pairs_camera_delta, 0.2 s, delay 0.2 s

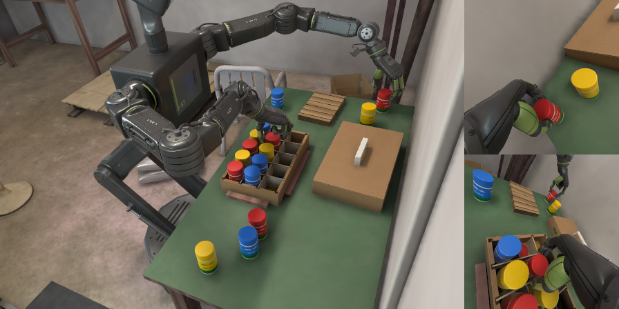R 131 -56 1194, 11 76 64, 94 -29 18, 55, tips 15 12 124, 24 82 126, 6 82 125, -10 41 64, -22 40 57. L 542 -216 1327, 11 76 64, -66 -43 62, 40, tips 15 -18 124, 24 -73 125, 6 -74 125, -10 -40 64, -21 -39 57. Base. Camera 821, -10 -76 -65

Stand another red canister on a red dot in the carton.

R: position x=-6 y=-20 z=-26 grip=+1 thumb thumb_x=+0 thumb_y=+0 thumb_z=+0 index index_x=+0 index_y=+0 index_z=+0 middle middle_x=+0 middle_y=+0 middle_z=+0 ring ring_x=+0 ring_y=-1 ring_z=+2 little little_x=+1 little_y=+0 little_z=+2 | L: position x=-6 y=-26 z=-25 grip=-15 thumb thumb_x=+1 thumb_y=-18 thumb_z=-3 index index_x=-1 index_y=+9 index_z=-1 middle middle_x=+0 middle_y=+10 middle_z=-2 ring ring_x=+0 ring_y=+0 ring_z=-4 little little_x=+1 little_y=-1 little_z=-2 | base forward=+0 left=+0 turn_left=+0.0
